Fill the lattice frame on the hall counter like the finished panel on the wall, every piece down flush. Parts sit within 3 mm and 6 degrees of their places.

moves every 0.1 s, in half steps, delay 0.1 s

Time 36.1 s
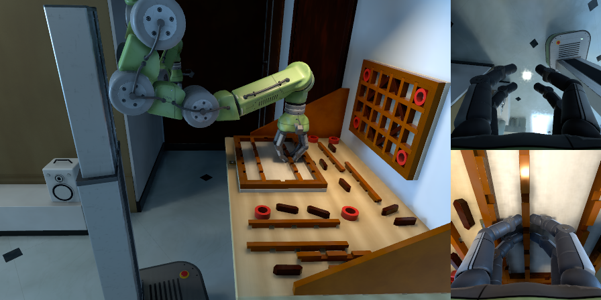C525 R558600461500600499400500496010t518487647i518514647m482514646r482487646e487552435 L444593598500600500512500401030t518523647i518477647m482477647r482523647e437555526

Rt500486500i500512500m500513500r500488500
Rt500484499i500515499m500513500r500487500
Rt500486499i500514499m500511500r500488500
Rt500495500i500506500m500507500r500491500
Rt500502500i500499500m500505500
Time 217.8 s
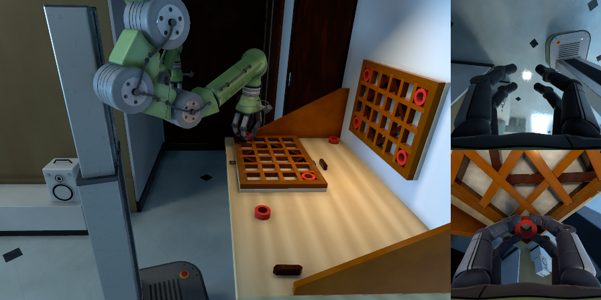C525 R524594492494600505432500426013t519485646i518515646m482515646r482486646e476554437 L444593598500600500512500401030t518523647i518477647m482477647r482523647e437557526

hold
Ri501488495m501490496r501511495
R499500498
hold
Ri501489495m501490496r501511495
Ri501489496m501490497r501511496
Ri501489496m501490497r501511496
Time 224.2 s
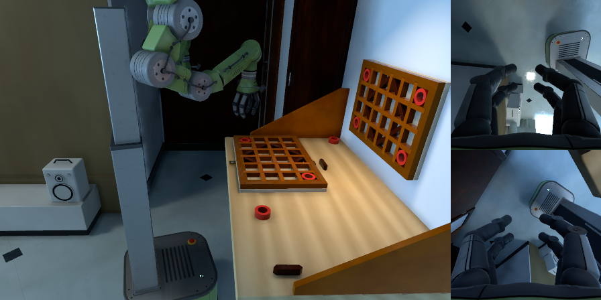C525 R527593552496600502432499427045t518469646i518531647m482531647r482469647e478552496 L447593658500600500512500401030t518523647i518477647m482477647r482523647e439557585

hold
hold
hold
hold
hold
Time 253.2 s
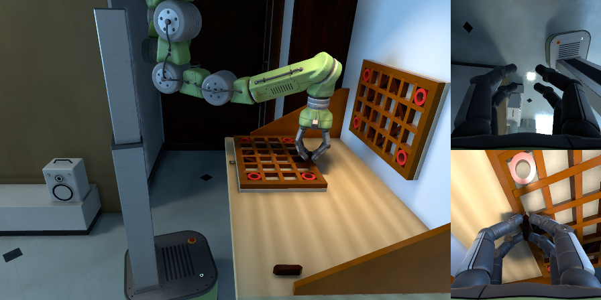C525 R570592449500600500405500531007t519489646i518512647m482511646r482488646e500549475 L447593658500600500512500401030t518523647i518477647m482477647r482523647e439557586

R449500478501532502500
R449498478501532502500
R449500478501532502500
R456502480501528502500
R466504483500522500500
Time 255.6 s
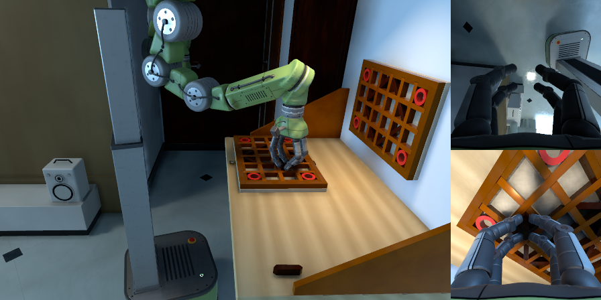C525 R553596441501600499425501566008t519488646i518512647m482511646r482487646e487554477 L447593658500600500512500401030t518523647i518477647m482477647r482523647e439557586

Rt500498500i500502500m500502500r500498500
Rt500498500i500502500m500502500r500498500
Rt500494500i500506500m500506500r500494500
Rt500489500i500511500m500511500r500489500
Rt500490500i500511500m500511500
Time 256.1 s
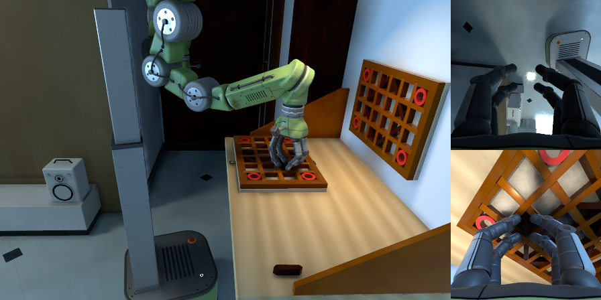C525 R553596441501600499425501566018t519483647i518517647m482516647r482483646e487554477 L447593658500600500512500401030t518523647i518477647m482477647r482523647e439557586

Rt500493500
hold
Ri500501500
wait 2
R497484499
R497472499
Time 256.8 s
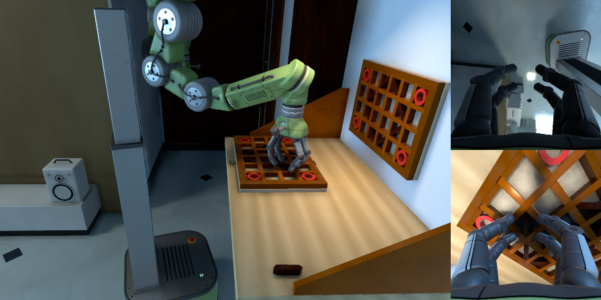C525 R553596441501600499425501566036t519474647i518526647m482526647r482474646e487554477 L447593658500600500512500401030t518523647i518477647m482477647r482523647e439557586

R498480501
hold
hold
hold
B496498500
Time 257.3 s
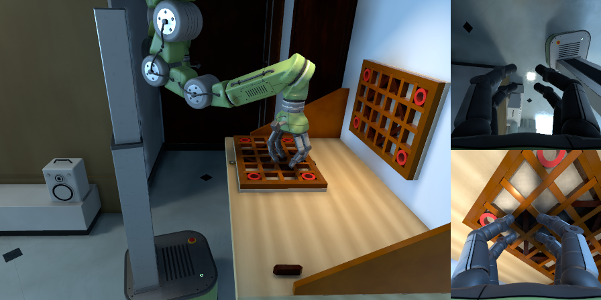C525 R553593441501600499425501566036t519474647i518526647m482526647r482474646e487552477 L447593658500600500512500401030t518523647i518477647m482477647r482523647e439557586

B486493500
B472486500
B460480500
B454477500
B455478500
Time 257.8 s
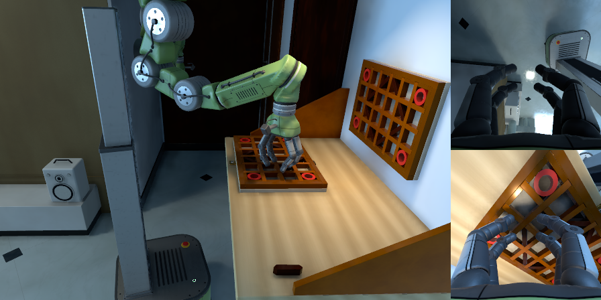C525 R543593432500600498425501566036t519474647i518526647m482526647r482474646e478552469 L437593649500600500512500401030t518523647i518477647m482477647r482523647e431557578

B463481500
B476488500
hold
hold
hold
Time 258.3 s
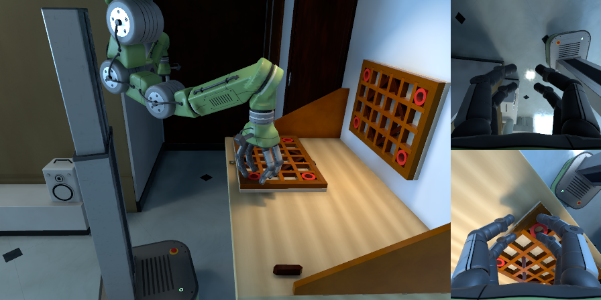C525 R530592419501600500425501566036t519474647i518526647m482526647r482474646e466552456 L424592636501600501512501401030t518523647i518477647m482477647r482523647e417557565

hold
hold
hold
R491498490
hold
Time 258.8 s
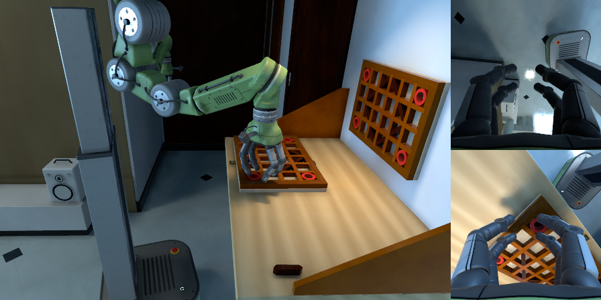C525 R531592420501600499425501566036t519474647i518526647m482526647r482474646e466552456 L425593637501600500512500401030t518523647i518477647m482477647r482523647e418557565

hold
hold
R505500475500492500500t500504500i500496500m500497500r500503500
R504498440500482500500t500505500i500494500m500495500r500504500
R505498415500474500500t500505500r500504500
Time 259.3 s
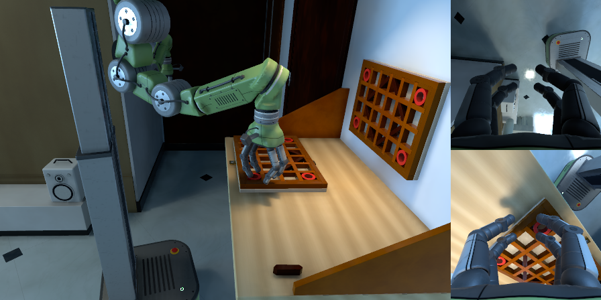C525 R532593417500600499422501563032t519476647i518524647m482525647r482475646e467552455 L426593638500600500512500401030t518523647i518477647m482477647r482523647e418557565

R505500400500470500500t500505500i500495500m500495500r500504500
R507500395499470498500m500496500r500504500
R510498396499470498500t500503499i500495498m500495499r500504499
R510498398499468498500t500501500i500499500m500498500r500501500
R509498399497468499500r500501500
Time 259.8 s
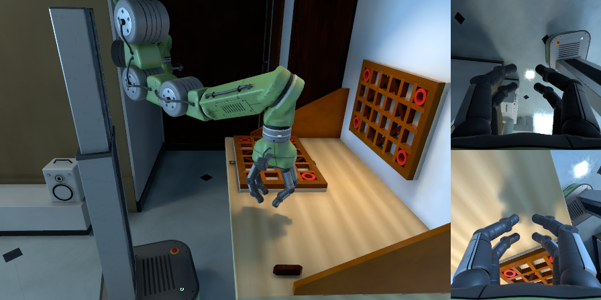C525 R534593390500600501408500539019t519482646i518517646m482518646r482481646e477547441 L425593637500600500512500401030t518523647i518477647m482477647r482523647e418557565

R508498397497468499500
R508498397497470499500e533458431
R508498397497470499500
R509498399497470499500
R506502412497472499500
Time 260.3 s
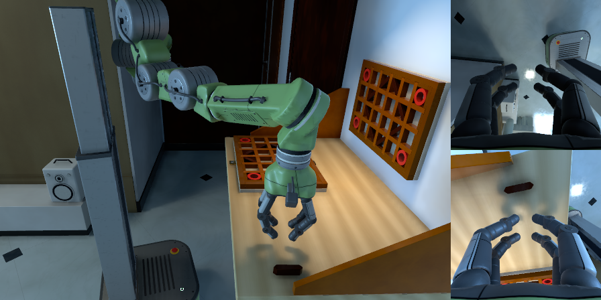C525 R537593362499600501401499511020t519482647i518518647m482518647r482482646e486536422 L425593637500600500512500401030t518523647i518477647m482477647r482523647e418557565

R504504432497478499500
R502506466497488499500
R499504490
hold
R499500503
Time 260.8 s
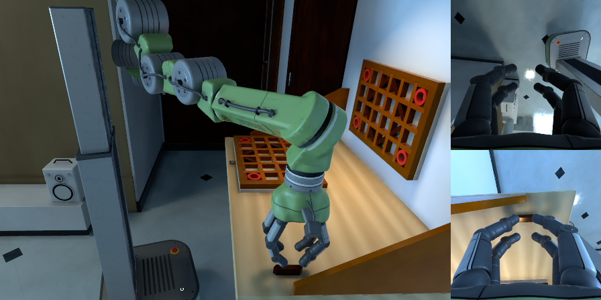C525 R539595350499600501400499498020t519482647i518518647m482518647r482482646e491529410 L425593637500600500512500401030t518523647i518477647m482477647r482523647e418557566

hold
hold
hold
hold
hold
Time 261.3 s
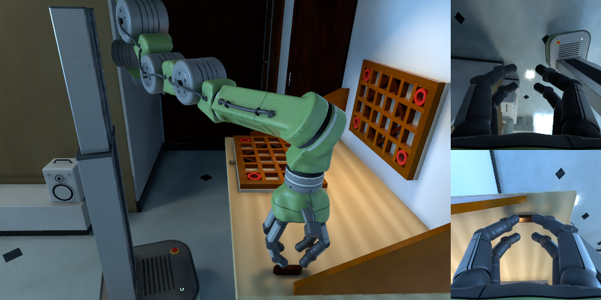C525 R539595350500600500400500498020t519482647i518518647m482518647r482482646e491530410 L425593637500600500512500401030t518523647i518477647m482477647r482523647e418557565

hold
R495496504
R495496504
hold
hold
R496516501
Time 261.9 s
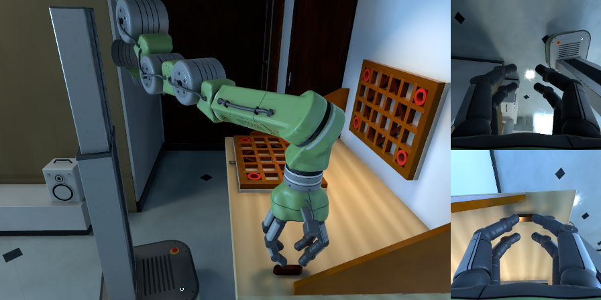C525 R538595350500600500400500498020t519482647i518518647m482518647r482482646e491530411 L425593637500600500512500401030t518523647i518477647m482477647r482523647e418557566

R496534501499500498500
R497536503
R497526503e498528501 Le500498500
R499516503e500522500 Le500496500
R497508503
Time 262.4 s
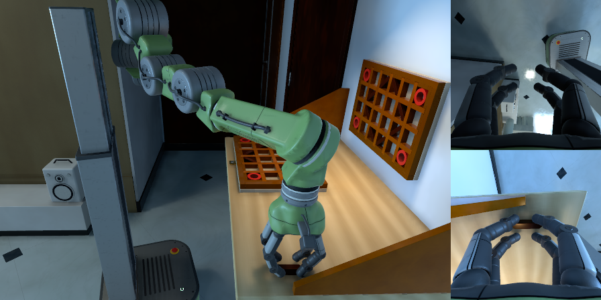C525 R538602350500600500400500498020t519482647i518518647m482518647r482482646e490534411 L425593637500600500512500401030t518523647i518477647m482477647r482523647e418557565

R498498507
R496500516
R498496520
R495498518
R497498511
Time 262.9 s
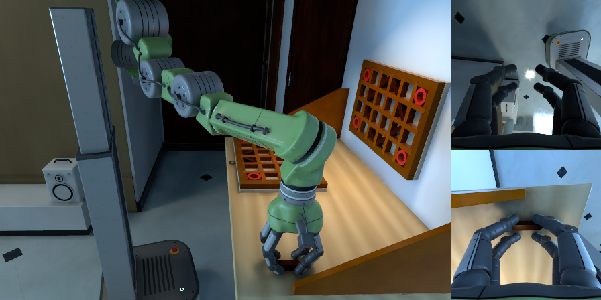C525 R538603353500600500400500498020t519482647i518518647m482518647r482482646e490538413 L425593637500600500512500401030t518523647i518477647m482477647r482523647e418556565

hold
R497494499
R497488497
R497480499
R498470501
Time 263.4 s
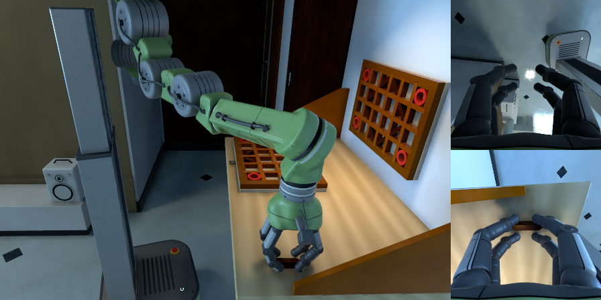C525 R538602353500600500400500498020t519482647i518518647m482518647r482482646e489538414 L425593637500600500512500401030t518523647i518477647m482477647r482523647e418556565

R499462503
R497460503
R496474501
R496490501
hold
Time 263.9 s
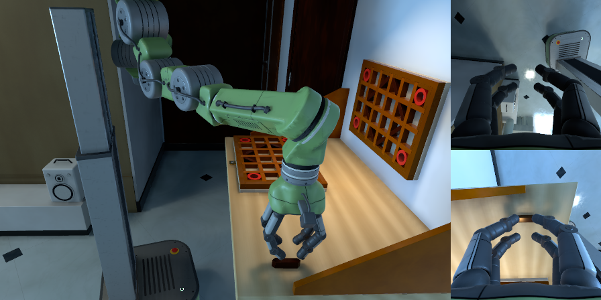C525 R538594353501600500400500498020t519482647i518518647m482518647r482482646e489534413 L425593637500600500512500401030t518523647i518477647m482477647r482523647e418556565

R498498501
hold
hold
R496496501500510500500
R496494501500520500500
R496494501500530500500
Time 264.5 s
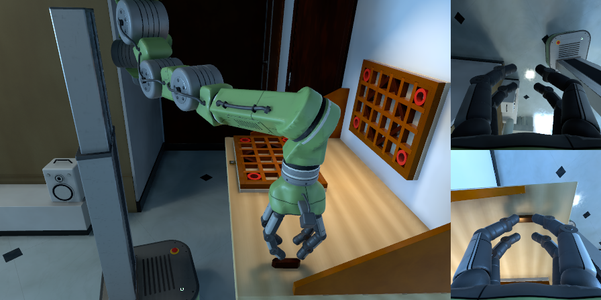C525 R538594353500600500400500501020t519482647i518518647m482518647r482482646e489534413 L425593637500600500512500401030t518523647i518477647m482477647r482523647e418556565

R496496501500534500500
R496496501500536500500
R497494503500538500500
R497496503500538500500
R496496501500536500500
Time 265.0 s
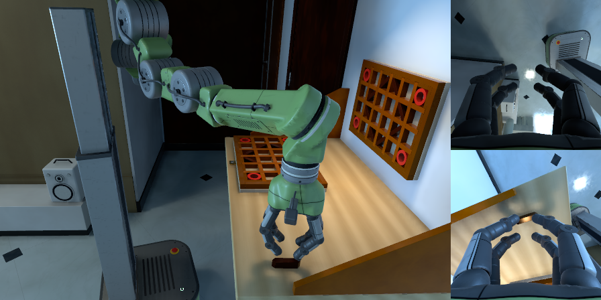C525 R538593353500600500405500532020t519482647i518518647m482518647r482482646e489535413 L425593637500600500512500401030t518523647i518477647m482477647r482523647e418556565

R496496501500536500500
R496496501500536500500
R497498503500536500500
R496498501500536500500
R496496501500536500500
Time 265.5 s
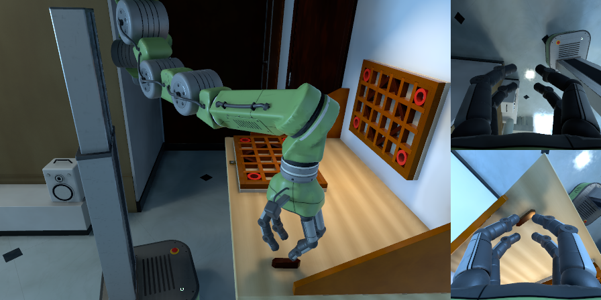C525 R538593353500600500422500562020t519482647i518518647m482518647r482482646e489537413 L425593637500600500512500401030t518523647i518477647m482477647r482523647e418556565

R496496501500538500500
R496498501500538500500
R496500501500536500500
R497500503500536500500
R497498503500536500500
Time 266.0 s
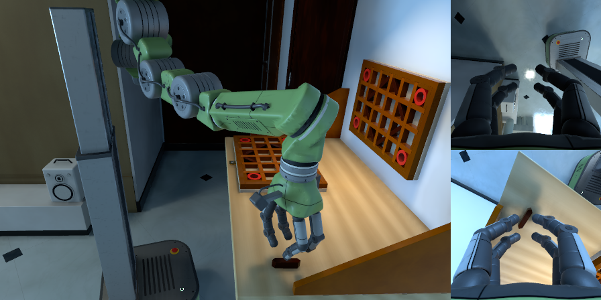C525 R537593353500600500448500586020t519482647i518518647m482518647r482482646e489539413 L425593637500600500512500401030t518523647i518477647m482477647r482523647e418556565

R496500501500536500500
R496500501500536500500
R496500501500536500500
R496500501500536500500
R498500501500532500500
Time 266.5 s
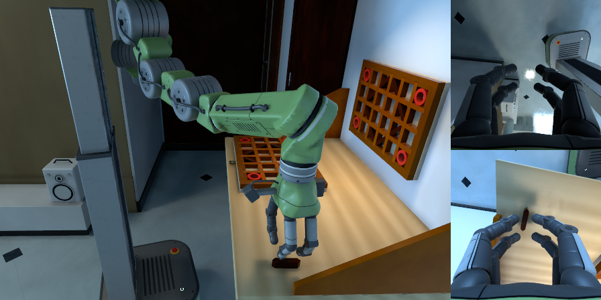C525 R537593353500600500480500598020t519482647i518518647m482518647r482482646e489540413 L425593637500600500512500401030t518523647i518477647m482477647r482523647e418556565

R498500501500524500500
R497502503500514500500
R496502501
R498502501
hold
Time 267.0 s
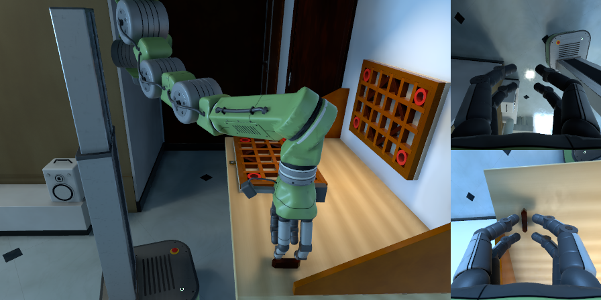C525 R537594353500600500499500600020t519482647i518518647m482518647r482482646e489542413 L425593637500600500512500401030t518523647i518477647m482477647r482523647e418556565

hold
hold
R500512500e500494500
R504526499
R503530501
R501528502
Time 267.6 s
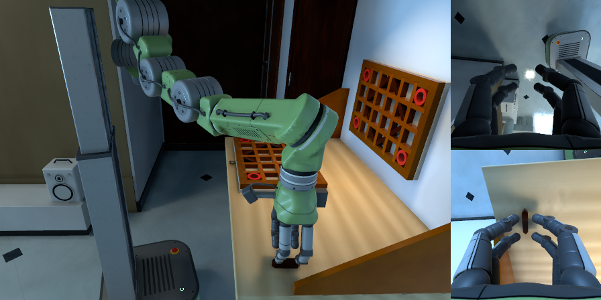C525 R538597353500600500499500600020t519482647i518518647m482518647r482482646e490541413 L425593637500600500512500401030t518523647i518477647m482477647r482523647e418556565

R498518501
R498508501
R497502503
hold
hold
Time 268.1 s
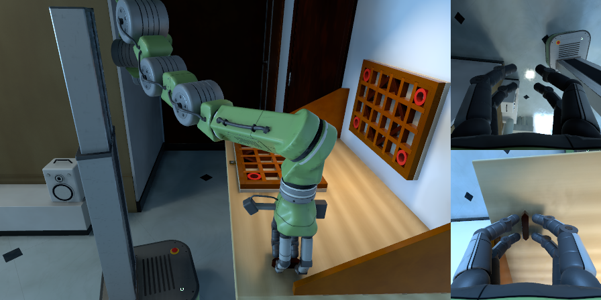C525 R538602353500600500499500600020t519482647i518518647m482518647r482482646e490543413 L425593637500600500512500401030t518523647i518477647m482477647r482523647e418556565

hold
hold
hold
R498498501
R497500499
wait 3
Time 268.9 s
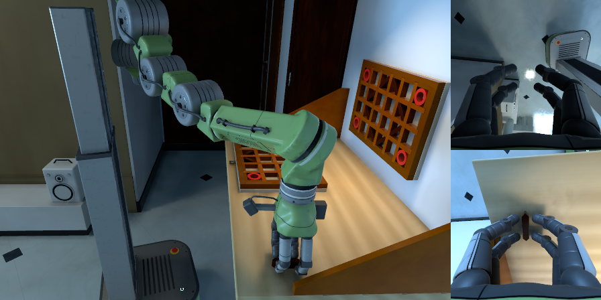C525 R538603353500600500499500600020t519482647i518518647m482518647r482482646e490543413 L425593637500600500512500401030t518523647i518477647m482477647r482523647e418556565

Rt500505500i500495500m500495500r500504501
hold
Rt500505500i500494500m500495500r500504500
Rt500505500i500494500m500495500r500506500
Rt500505500i500494500m500495500r500506500
Rt500500499i500499500m500498500r500502500
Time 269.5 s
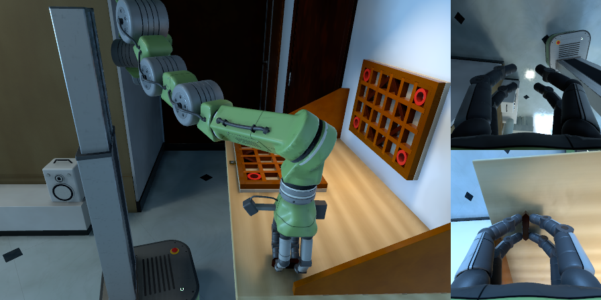C525 R538603353500600500499500600009t519488647i518513647m482512647r482486647e490543413 L425593637500600500512500401030t518523647i518477647m482477647r482523647e418556565

Rt500504498i500493497m500495498r500505498
Rt500508496i500488494m500490495r500510495
Rt500511496i500485493m500486494r500514494
Rm500487494r500513494
R497484503
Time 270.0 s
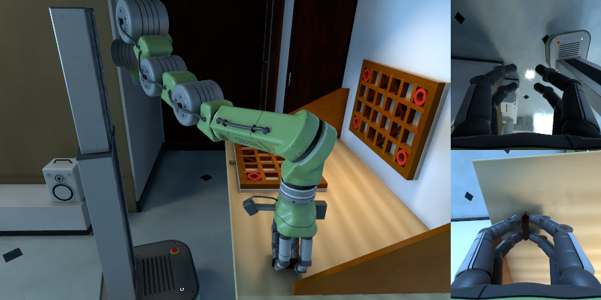C525 R538603353500600500499500600007t519488647i518511647m482511646r482488647e490543413 L425593637500600500512500401030t518523647i518477647m482477647r482523647e418556565

R497464503
R498454513500502500500
R497458532500506500500
R499470559500514500500
R501484584501520502500
